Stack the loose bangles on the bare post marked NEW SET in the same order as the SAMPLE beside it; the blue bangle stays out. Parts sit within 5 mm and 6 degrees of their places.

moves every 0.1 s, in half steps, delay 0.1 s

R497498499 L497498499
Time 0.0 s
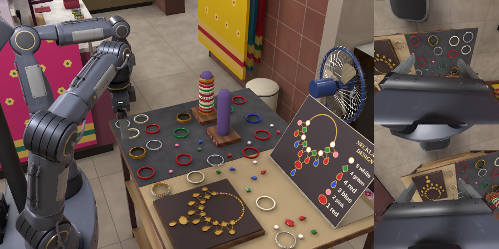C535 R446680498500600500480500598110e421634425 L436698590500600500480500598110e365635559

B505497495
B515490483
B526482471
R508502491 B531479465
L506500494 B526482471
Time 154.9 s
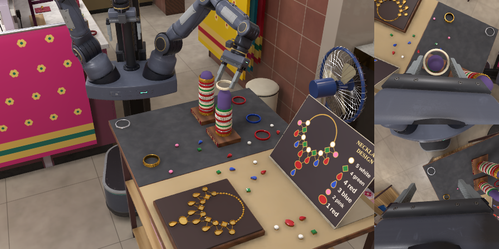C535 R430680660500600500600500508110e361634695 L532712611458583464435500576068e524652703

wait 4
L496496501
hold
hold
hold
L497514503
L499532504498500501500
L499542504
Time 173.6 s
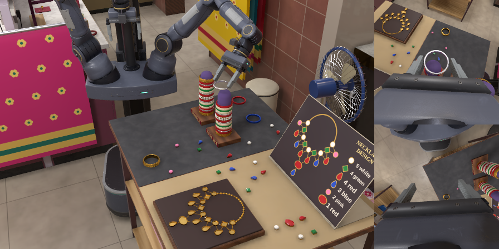C535 R430680660500600500600500508110e361634695 L531711611445570454435500576068e529654708

hold
hold
L498498501
hold
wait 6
L499516504498500501500
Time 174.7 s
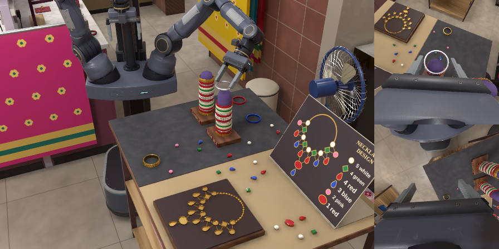C535 R430680660500600500600500508110e361634695 L532711611446570453434500575068e529654708

L502534506499500503500
L502544506
L499544504
L497548503
L497550503
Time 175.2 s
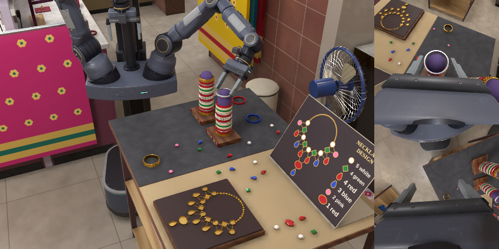C535 R430680660500600500600500508110e361634695 L532721611445569452434500575068e531657707

L499544503
L499534503500500500519
L499518503
hold
hold
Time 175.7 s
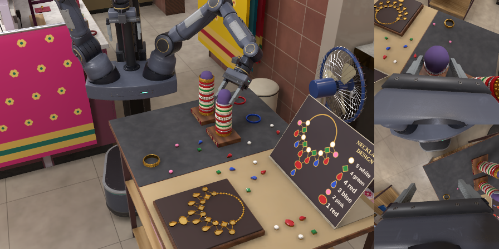C535 R430680660500600500600500508110e361634695 L532730611445569452434500575068e534660706

hold
L496498501
hold
hold
hold
L513480515499500498500
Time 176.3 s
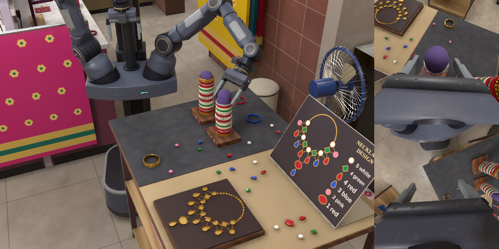C535 R430680660500600500600500508110e361634695 L532730611445569453434500575087e534660705

L526460530
L535442544501500497500
L532434557503500495500
L519436576508500491500e466458546
L504446593512502486500
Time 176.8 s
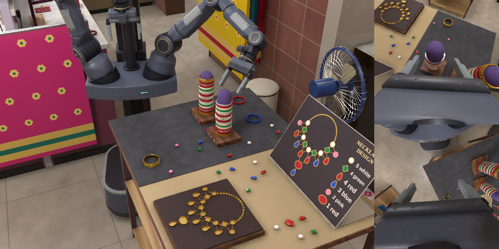C535 R430680660500600500600500508110e361634695 L539720620447571453434501575087e530655711

L500464607519502479500
L504484612524500476500
L510508612523500474500
L518528612523502474500
L527546607520502477500
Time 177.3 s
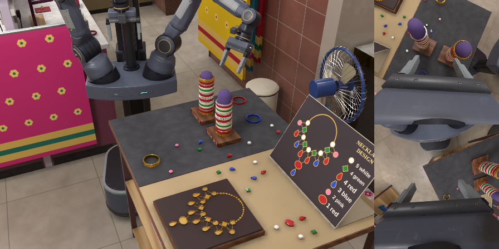C535 R430680660500600500600500508110e361634695 L541713647462586466434501575087e514641724

L530556597516502483500
L533566584510500491500
L535574579505500494500
L534578569
L534580563502500499500
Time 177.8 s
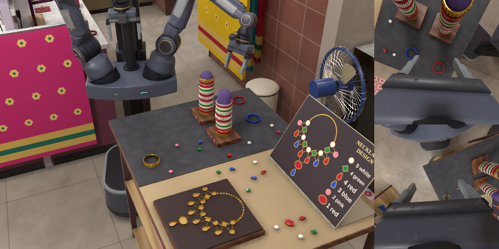C535 R430680660500600500600500508110e361634695 L550729672474594477435501576087e509638727

L536584556
L536590549e560534504
L531590540e561540508
L525584532
L514566517
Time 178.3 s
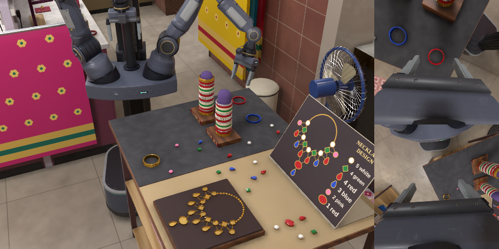C535 R430680660500600500600500508110e361634695 L560753686474594477435500576087e523646727

L504548507
L499526504
hold
hold
hold
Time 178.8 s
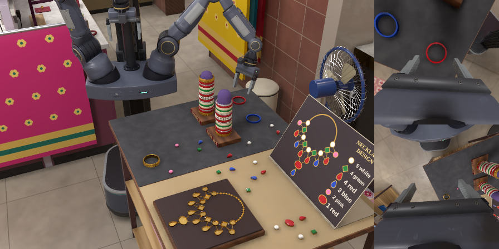C535 R430680660500600500600500508110e361634695 L562764689474594478435500576087e530652727

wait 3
L489522493
L481544485
L480554483
L486548488500500500479
L490530495
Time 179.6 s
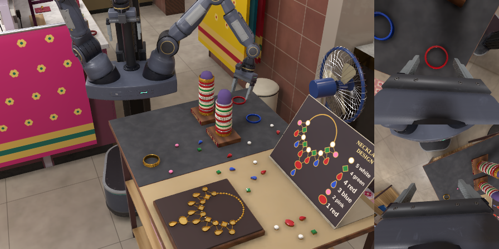C535 R430680660500600500600500508110e361634695 L560772686474594478435500576087e533656725

L496512499
L499502503
hold
hold
hold
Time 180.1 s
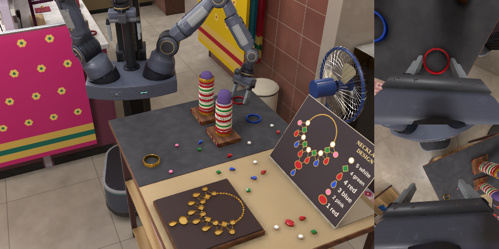C535 R430680660500600500600500508110e361634695 L559777685474594478435500576070e536658724

L498498501500500500495
hold
L498496501
L499490503
L498470501
L497448499499498498500
L496422493499496498500
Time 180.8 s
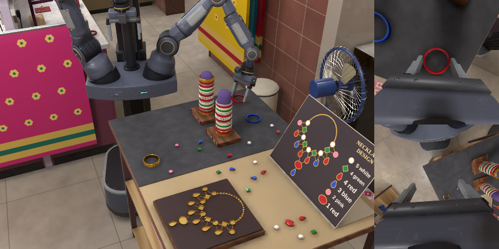C535 R430680660500600500600500508110e361634695 L559773685474594478435500576070e534657725

L491406484500494500500
L487402471501492502500
L486404461500490500500
L483406451498488501500
L478408444498484501500
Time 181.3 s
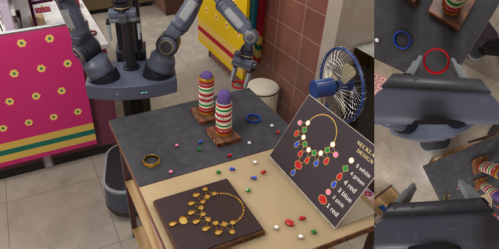C535 R430680660500600500600500508110e361634695 L556748677477594476429500571070e520644725

L474412437500482500500
L473418433500482500500
L474424429500480500500
L472426425498478501500
L468432418498478501500
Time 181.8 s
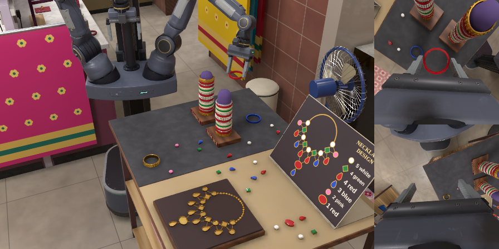C535 R430680660500600500600500508110e361634695 L550726659481594472418500557070e510639725

L470440417500478500500
L468446410500480500500
L465454408498482501500e526514477
L462464405498484501500
L464476406500486500500
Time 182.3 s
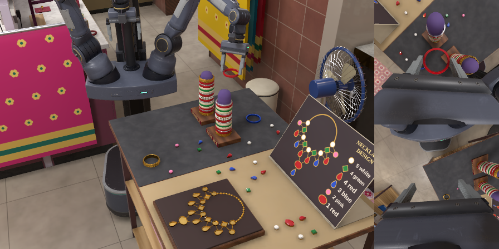C535 R430680660500600500600500508110e361634695 L541711635486594469409500541070e512640721

L464490404500490500500
L467502416497492499500
L473510435497494499500
L481510458
L489506478
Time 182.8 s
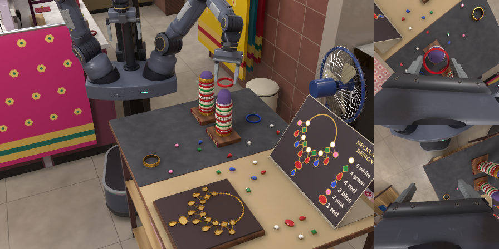C535 R430680660500600500600500508110e361634695 L533711613489594468406500533070e519646708

hold
hold
L499498503
L499498503500498500500
hold
